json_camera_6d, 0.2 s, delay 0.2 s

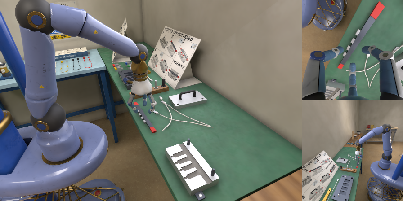R -34 34 816, 5 83 55, 91 -26 32, 53, tips 0 -35 146, 30 18 146, -30 17 146. Base. Camera 532, -4 -83 -55
{"arm": {"position": [-0.034, 0.034, 0.816], "rotation": [-0.409, -0.486, 0.772, 0.911, -0.265, 0.316], "gripper": 0.053, "thumb": [0.000, -0.035, 0.146], "index": [0.030, 0.018, 0.146], "middle": [-0.030, 0.017, 0.146]}, "base": [0.000, 0.000, 0.000]}

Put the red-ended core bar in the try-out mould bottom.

{"arm": {"position": [-0.036, 0.061, 0.844], "rotation": [-0.401, -0.481, 0.780, 0.915, -0.261, 0.309], "gripper": 0.056, "thumb": [0.000, -0.036, 0.146], "index": [0.031, 0.018, 0.146], "middle": [-0.031, 0.018, 0.146]}, "base": [0.000, 0.000, 0.000]}
